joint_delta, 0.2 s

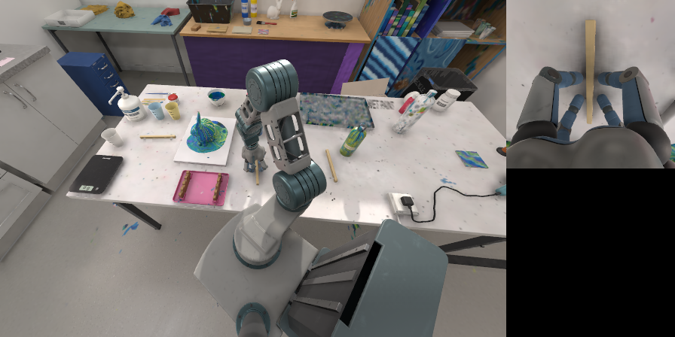R joints 94 -74 32 126 8 25 -21, 312 -303 21, -10 -10 -99, 99 -4 -10, 43, tips 0 -31 158, 30 0 157, 0 31 157, -31 0 157. Torso joints 575. Base. Head -50 56. Camera -15 109 775, 36 -43 -83, -77 -64 0

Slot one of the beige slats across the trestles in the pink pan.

R499500502500501499501490t500506500i496500500m500496500r505500500 B500500500
